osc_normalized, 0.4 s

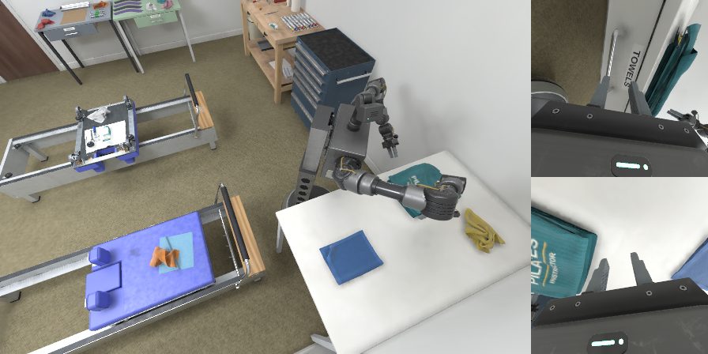R 521 -226 971, 0 0 -100, -23 -97 0, 39. L 447 323 777, 54 -66 -53, 33 -42 85, 34. Base. Camera -90 -941 2081, -19 51 -84, 94 33 -2

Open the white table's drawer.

[0.000, 0.000, 0.000, 0.000, 0.000, 0.000, 0.29, 0.026, -0.045, -0.073, -0.009, 0.004, 0.007, 0.38, 0.000, 0.000, 0.000]
